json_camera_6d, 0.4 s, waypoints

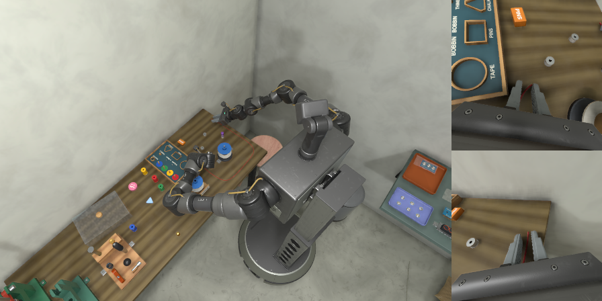R -74 -202 1753, -77 12 63, 28 -82 50, 20. L -144 51 1597, -26 -1 97, 88 -42 23, 20. Base. Camera 1392, -3 -53 -85
{"right": {"position": [-0.074, -0.202, 1.753], "rotation": [-0.573, -0.563, -0.596, 0.281, -0.818, 0.502], "gripper": 0.020}, "left": {"position": [-0.144, 0.051, 1.597], "rotation": [-0.404, -0.907, -0.115, 0.878, -0.420, 0.228], "gripper": 0.020}, "base": [0.000, 0.000, 0.000]}

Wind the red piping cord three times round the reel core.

{"right": {"position": [-0.075, -0.202, 1.754], "rotation": [-0.576, -0.558, -0.597, 0.278, -0.821, 0.499], "gripper": 0.009}, "left": {"position": [-0.144, 0.053, 1.599], "rotation": [-0.405, -0.908, -0.110, 0.878, -0.420, 0.229], "gripper": 0.006}, "base": [0.000, 0.000, 0.000]}
